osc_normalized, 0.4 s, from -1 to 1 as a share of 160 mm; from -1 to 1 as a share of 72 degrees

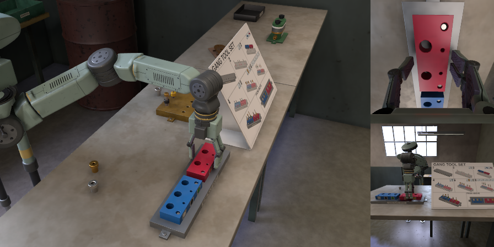R 812 203 53, 0 0 -100, 100 0 0, 72. Base. Camera 1121 -608 767, -35 75 -56, 91 41 -1

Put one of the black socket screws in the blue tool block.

[-0.260, 0.033, 0.264, 0.000, 0.000, 0.000, -0.20, 0.000, 0.000, 0.000]
